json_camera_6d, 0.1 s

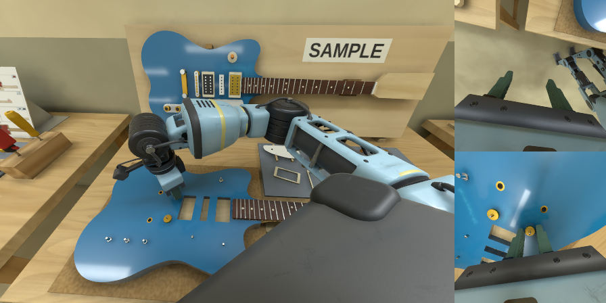R -153 117 445, 0 71 70, -60 -56 57, 25. L -464 257 126, 0 71 70, 100 5 -5, 70. Base. Head -32 45. Camera 1302, 0 -71 -71
{"right": {"position": [-0.153, 0.117, 0.445], "rotation": [-0.798, 0.425, -0.428, -0.603, -0.559, 0.569], "gripper": 0.025}, "left": {"position": [-0.464, 0.257, 0.126], "rotation": [0.076, -0.701, 0.709, 0.997, 0.055, -0.053], "gripper": 0.070}, "base": [0.000, 0.000, 0.000], "head": [-0.557, 0.785]}

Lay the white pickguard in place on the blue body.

{"right": {"position": [-0.152, 0.100, 0.430], "rotation": [-0.790, 0.432, -0.436, -0.614, -0.554, 0.563], "gripper": 0.025}, "left": {"position": [-0.464, 0.257, 0.126], "rotation": [0.076, -0.701, 0.709, 0.997, 0.055, -0.053], "gripper": 0.069}, "base": [0.000, 0.000, 0.000], "head": [-0.555, 0.785]}
